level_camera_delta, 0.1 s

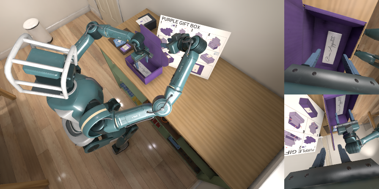R 67 573 592, -54 51 67, -78 -1 -63, 40. L -85 776 626, 0 100 0, -79 0 -62, 69. Base. Camera 1698, -10 89 45, 99 11 0

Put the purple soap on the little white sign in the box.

R500500500 L477471527500500500500 B500500500
